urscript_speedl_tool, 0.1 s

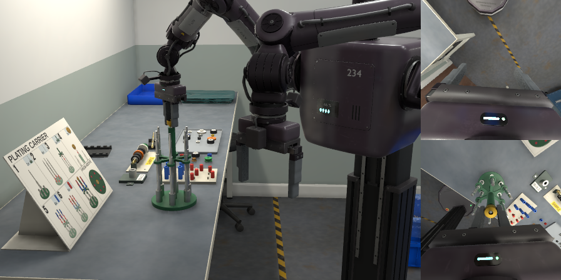R -127 388 1530, 1 100 0, -62 0 78, 26. L 103 344 887, 0 100 0, 70 0 -72, 110. Base. Camera 659, 0 28 96, 100 1 0

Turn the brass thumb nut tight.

speedl(in_tool([-0.001, 0.000, 0.000, 0.01, 0.09, 2.02]), a=5) # right
rq_move(254) # right
speedl(in_tool([0.000, 0.000, 0.000, 0.00, 0.00, 0.00]), a=5) # left
rq_move(0) # left
set_base([0.000, 0.000, 0.00])
